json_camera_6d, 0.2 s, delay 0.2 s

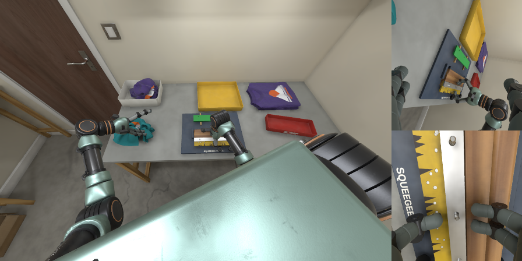R 110 52 808, 0 45 90, -3 -89 45, 33, tips 0 -26 129, 12 25 130, -12 25 131. L -256 -39 669, 70 -16 70, 41 -71 -57, 126, tips 0 75 145, 12 -74 147, -12 -74 147. Base. Camera 1554, 0 -53 -85
{"right": {"position": [0.110, 0.052, 0.808], "rotation": [-1.000, 0.026, -0.018, -0.031, -0.895, 0.445], "gripper": 0.033, "thumb": [0.000, -0.026, 0.129], "index": [0.012, 0.025, 0.130], "middle": [-0.012, 0.025, 0.131]}, "left": {"position": [-0.256, -0.039, 0.669], "rotation": [-0.590, -0.683, 0.430, 0.407, -0.712, -0.573], "gripper": 0.126, "thumb": [0.000, 0.075, 0.145], "index": [0.012, -0.074, 0.147], "middle": [-0.012, -0.074, 0.147]}, "base": [0.000, 0.000, 0.000]}

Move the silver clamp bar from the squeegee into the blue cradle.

{"right": {"position": [0.109, 0.057, 0.816], "rotation": [-0.999, 0.026, -0.019, -0.032, -0.896, 0.444], "gripper": 0.033, "thumb": [0.000, -0.026, 0.129], "index": [0.012, 0.025, 0.131], "middle": [-0.012, 0.025, 0.131]}, "left": {"position": [-0.256, -0.039, 0.668], "rotation": [-0.590, -0.684, 0.428, 0.408, -0.711, -0.573], "gripper": 0.126, "thumb": [0.000, 0.075, 0.145], "index": [0.012, -0.074, 0.147], "middle": [-0.012, -0.074, 0.147]}, "base": [0.000, 0.000, 0.000]}
